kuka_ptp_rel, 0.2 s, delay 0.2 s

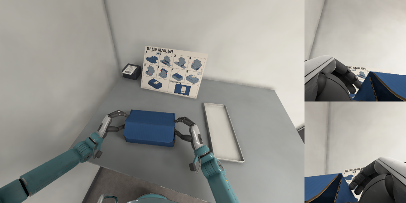R joints -14 3 -3 96 -44 30 88, 429 -114 127, 60 73 -31, 69 -28 67, 26, tips 15 26 125, 21 66 125, 4 67 125. L joints 14 40 -49 84 29 36 51, 460 132 126, 40 -86 -31, -74 -10 -67, 25, tips 15 -26 125, 21 -67 125, 4 -67 126. Torso joints 390. Base. Head 0 48. Camera 121 0 645, 67 0 -75, 0 -100 0

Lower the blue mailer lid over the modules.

R: PTP_REL {A1 -1.26, A2 3.02, A3 -0.30, A4 3.03, A5 0.01, A6 -2.80, A7 2.70}
R: GRIP(38.0)
R: SET_thumb({thumb_x -0.7, thumb_y -1.1, thumb_z -0.1})
L: PTP_REL {A1 -0.97, A2 2.52, A3 1.11, A4 2.36, A5 1.07, A6 -1.33, A7 0.39}
L: GRIP(63.0)
L: SET_thumb({thumb_x -0.4, thumb_y 6.5, thumb_z -0.1})
L: SET_index({index_x 0.0, index_y -4.9, index_z 0.3})
L: SET_middle({middle_x 0.0, middle_y -2.5, middle_z 1.0})
